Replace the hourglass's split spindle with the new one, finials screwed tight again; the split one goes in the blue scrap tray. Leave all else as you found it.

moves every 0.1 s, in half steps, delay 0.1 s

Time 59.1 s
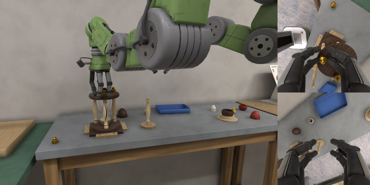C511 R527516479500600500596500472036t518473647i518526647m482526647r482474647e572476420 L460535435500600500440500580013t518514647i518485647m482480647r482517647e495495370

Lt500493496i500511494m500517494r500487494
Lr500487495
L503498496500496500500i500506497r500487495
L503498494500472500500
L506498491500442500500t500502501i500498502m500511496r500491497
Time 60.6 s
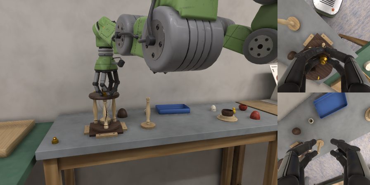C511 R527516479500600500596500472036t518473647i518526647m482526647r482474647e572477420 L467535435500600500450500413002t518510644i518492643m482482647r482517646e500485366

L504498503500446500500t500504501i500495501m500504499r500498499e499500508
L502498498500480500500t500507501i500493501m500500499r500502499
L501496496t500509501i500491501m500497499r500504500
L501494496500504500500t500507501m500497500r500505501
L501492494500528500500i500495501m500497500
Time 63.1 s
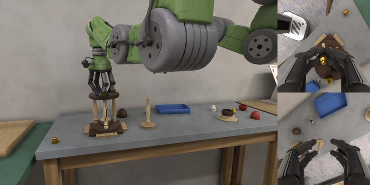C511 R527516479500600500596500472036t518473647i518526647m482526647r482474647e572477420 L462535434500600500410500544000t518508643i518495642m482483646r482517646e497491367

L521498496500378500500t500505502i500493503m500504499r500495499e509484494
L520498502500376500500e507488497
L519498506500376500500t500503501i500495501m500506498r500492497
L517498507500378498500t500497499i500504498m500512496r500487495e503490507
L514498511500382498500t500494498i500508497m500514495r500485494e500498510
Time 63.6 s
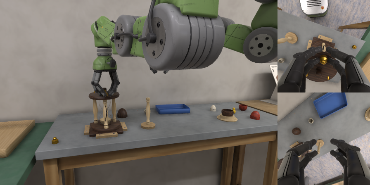C511 R527516479500600500596500472036t518473647i518526647m482526647r482474647e572476420 L467535434500600500420500440007t518513645i518489645m482482646r482518647e500486365

L510498512500394500500t500495498i500507497e500502512
L506498509500412500500e498498512
L505498505500446500500t500502500i500498500m500509496r500490496e499498508
Lt500509502i500490503m500501499r500498499
L500496498t500513503i500484504m500496500r500504500
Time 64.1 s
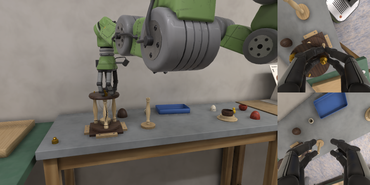C511 R527516479500600500596500472036t518473647i518526647m482526647r482474647e572477420 L468535437500600500481500402000t518509643i518494642m482483646r482517646e500486367

L501494496502504500500m500495501r500505500
L499492494502528500500i500491502r500505500
L498494489500558500500r500503500
L495496485500588500500r500501500
L491498484500608500500
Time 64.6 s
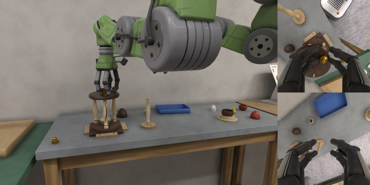C511 R527516479500600500596500472036t518473647i518526647m482526647r482474647e572477420 L468533436500600500455500411026t518521646i518479646m482478647r482523646e500486367

L488500486500620500500r500499500
L484498489500624500500
L483498491500624502500
L483498495500622502500e488512508
L484500501500622500500e488504510
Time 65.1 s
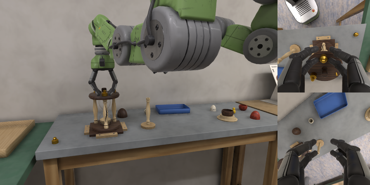C511 R527516479500600500596500472036t518473647i518526647m482526647r482474647e572477420 L464533433500600500400500497027t518522646i518479646m482478647r482522646e498491366

L483502503500616500500t500498500i500502500m500504499r500498500e487502514
L487504506500606500500t500495500i500505500m500506499r500495500e490504512
L491504506502588500500m500506500e492504511
L495502503502554500500t500495500i500505500m500505500r500495500
Lt500496500i500505500m500499500r500501500
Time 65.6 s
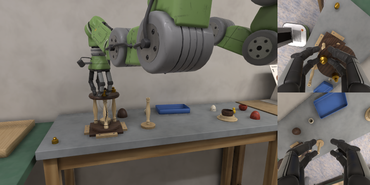C511 R527516479500600500596500472036t518473647i518526647m482526647r482474647e572477420 L460535435501600500437500578018t518517646i518483646m482481647r482519647e496492369

L503500496500504502500t500499499i500502499m500504498r500497499
Lt500497499i500506498m500509497r500492498
Lt500494497i500510495m500514495r500486495
L500500498t500493497i500511495m500515495r500484494
Li500508497
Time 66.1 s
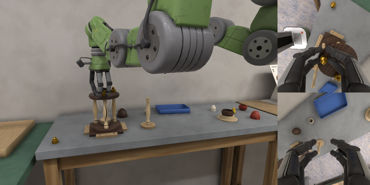C511 R527516479500600500596500472036t518473647i518526647m482526647r482474647e572477420 L460535435500600500440500580003t518511644i518492643m482483646r482518647e496493369

Li500503499
hold
Lt500502501i500496501m500509497r500491497
Lt500505502i500492503m500505499r500495499
Lt500503502i500495502m500507498r500492498
Lt500498499i500503499m500513495r500487495
Lt500495498i500507497m500515494r500485494
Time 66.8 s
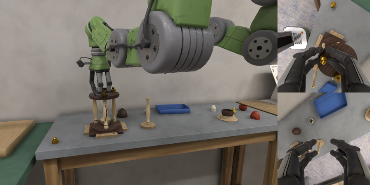C511 R527516479500600500596500472036t518473647i518526647m482526647r482474647e572477420 L460535435500600500440500580007t518512645i518490644m482482647r482518647e496493369

L502500498500496500500
L505498495500474500500m500514495r500486495
L508498491500444500500r500486495
L512498490500414500500
L516498491500394500500
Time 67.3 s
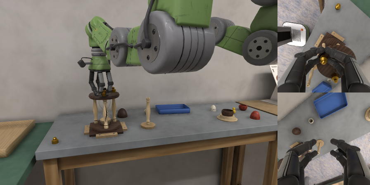C511 R527516479500600500596500472036t518473647i518526647m482526647r482474647e572477420 L461535434500600500426500567000t518509643i518495642m482483646r482518646e496492368

L520498494500382500500
L519498496500378500500
L520498500500376500500
Re497498504 L520498504500376500500e506490501
L517498507500378500500e503496507
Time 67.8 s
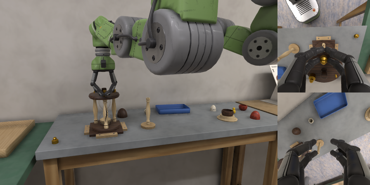C511 R527516479500600500596500472036t518473647i518526647m482526647r482474647e572477420 L465535433500600500404500471000t518509643i518495642m482483646r482518646e499486365

L514498511500382500500e500496510
L510498510500394498500e498494512
L506498509500408498500e498500512
L503498505500442500500t500502501i500498501m500510497r500490497e498500510
L502498500t500508502i500490503m500502499r500498499
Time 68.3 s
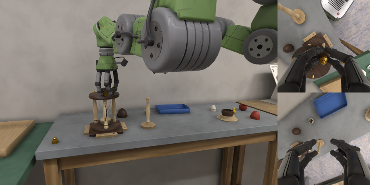C511 R527516479500600500596500472036t518473647i518526647m482526647r482474647e572477420 L468535436501600500471500404000t518509643i518495642m482483646r482517646e500485367

L502496498502496500500t500512503i500485504m500496500r500503500
L501494496502502500500t500511502i500486503m500495500r500504500
L499494494500526500500i500491502m500495500r500504500
L498494489500556500500m500497500
L494496487500586500500m500499500r500501500
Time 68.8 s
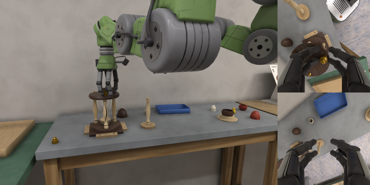C511 R527516479500600500596500472036t518473647i518526647m482526647r482474647e572477420 L468534436500600500474500403025t518521646i518480646m482479646r482521646e500485367

L491498484500606500500
L488498486500618500500m500501500
Re498498502 L486498487500622500500e491530504
L483498491500624500500e488522508
L483500495500624500500e489508506
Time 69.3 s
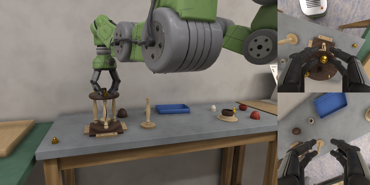C511 R527516479500600500596500472036t518473647i518526647m482526647r482474647e572477420 L466533433500600500407500463027t518522646i518479646m482478646r482522646e499490366

L484500501500622500500e488502510
L483502503500618502500t500499500i500502500m500502500r500498500e490502512
L487504506502606502500t500496500i500505500m500504500r500493500
L491504506502592500500m500504500r500490500
L495502503500558500500t500496500i500505500m500504500r500495500e494504509
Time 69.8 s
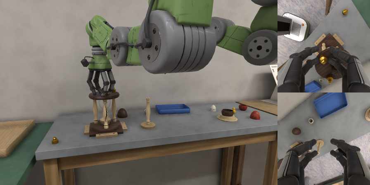C511 R527516479500600500596500472036t518473647i518526647m482526647r482474647e572477420 L461534434500600500422500562024t518521646i518480646m482480646r482521646e496492368

Lt500496500i500505500m500505500r500501500
L503500496t500496500m500499500
L503500496502496500500t500496500
L505500495502474500500t500499499i500504498m500505498r500492498
L507500493500444500500t500496498i500508496m500511496r500487496
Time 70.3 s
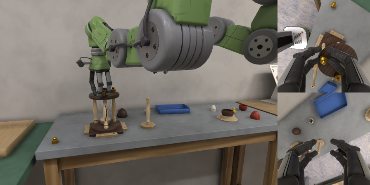C511 R527516479500600500596500472036t518473647i518526647m482526647r482474647e572477420 L460535435500600500439500579011t518514646i518487646m482481647r482519647e496493369

L512498490500414500500t500493497i500513495m500517495r500482494
L516498489500394500500m500516495r500483494
L520498492500382500500
L519498496498378500500t500499500i500501500m500512496r500486496
L520498500498376498500t500504501i500494502m500506498r500493498
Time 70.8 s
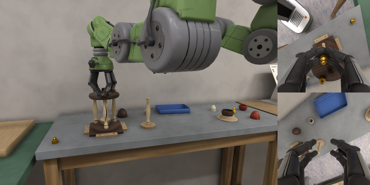C511 R527516479500600500596500472036t518473647i518526647m482526647r482474647e572477420 L463535433500600501401500515000t518509644i518496643m482483646r482517647e498489366

L520498504500376500500e506482501
L517500507500378500500t500502501i500497501m500507498r500491497e503498507
L514500511500382500500t500496499i500505498m500513496r500485495e500500510
L510498510500394498500t500494497i500508496m500516494r500483493e498498512
L506498509500408500500t500495498i500507497e498494512
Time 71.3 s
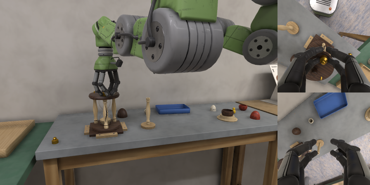C511 R527516479500600500596500472036t518473647i518526647m482526647r482474647e572477420 L467535435500600500441500419003t518511645i518492644m482483647r482517647e500486366

L505500505500442500500t500500499i500500499m500511496r500488496e499498508
L504498501t500507502i500491503m500503499r500497499
L502496498502496500500t500512503i500484504m500497500r500504500
L501494496502504500500t500511503i500484504m500495500r500505500
L499492494500526500500t500507501r500505499
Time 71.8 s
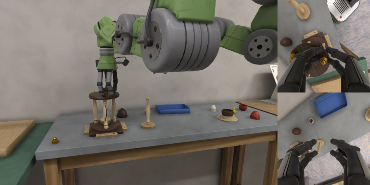C511 R527516479500600500596500472036t518473647i518526647m482526647r482474647e572477420 L468534437500600500481500402009t518515645i518489645m482482647r482518647e500485367

L498492489500556500500
L494496487500586500500m500499500r500501500
L493498484500606500500
L488500486500618500500
L484498487500622500500
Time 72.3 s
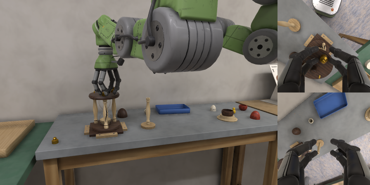C511 R527516479500600500596500472036t518473647i518526647m482526647r482474647e572477420 L467533434500600500432500427027t518522646i518479647m482478647r482522647e500487366

L483498493500624500500
L482498497500624500500
L484502499500620500500e488510512
L483502503500616502500t500498500i500503500m500503500r500498500e490502508
L487504506502606502500t500496500i500505500m500505500r500495500
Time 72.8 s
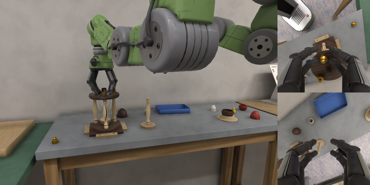C511 R527516479500600500596500472036t518473647i518526647m482526647r482474647e572477420 L463534433501600500404501527027t518522646i518479647m482478647r482522647e497492367

L491504506502592500500t500496500i500505500m500505500r500495500
L495502503500558500500t500496500i500505500m500506500r500495500e494504509
L500500500500524500500t500496500i500505500m500501500r500499500
Lt500496501
Lt500499500i500502499m500505498r500496499
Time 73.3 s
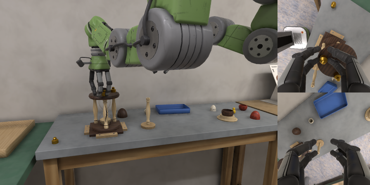C511 R527516479500600500596500472036t518473647i518526647m482526647r482474647e572477420 L460534435500600500440500580015t518516646i518485647m482481647r482519647e496493369

Lt500497498i500506497m500510497r500490497
Lt500494497i500511495m500515495r500485495
L501500496500496500500t500493497i500511495m500516494r500483494
L503498494500474500500r500484494
L506498491500444500500t500498499
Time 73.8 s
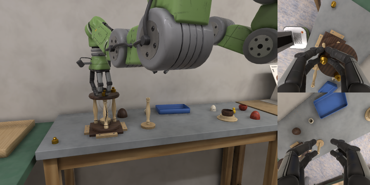C511 R527516479500600500596500472036t518473647i518526647m482526647r482474647e572477420 L460535435501600500439500579000t518510644i518495643m482483647r482518647e496493369

L512498490500414500500t500504501i500495502m500507497r500493497
L516498489500394500500t500505501i500494503m500506498r500494498
L518498491500382500500t500503501i500496502m500507498r500492498
L519498496500378500500t500497499i500503499m500513496r500486495
L520498502500376500500t500494498i500508496m500516494r500484494
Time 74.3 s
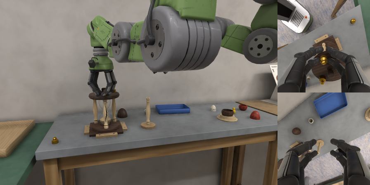C511 R527516479500600500596500472036t518473647i518526647m482526647r482474647e572477420 L463535433500600500401500515006t518513645i518491644m482483647r482518647e498489366

L519498506500376500500i500507497e506486503
L517498507500380500500m500515494e502496509
L512498510500382498500t500501500i500500501m500512495r500488495e500498512
L510498512500392498500t500505501i500494502m500505498r500494498e497496514
L506498509500408500500i500494502e498496512
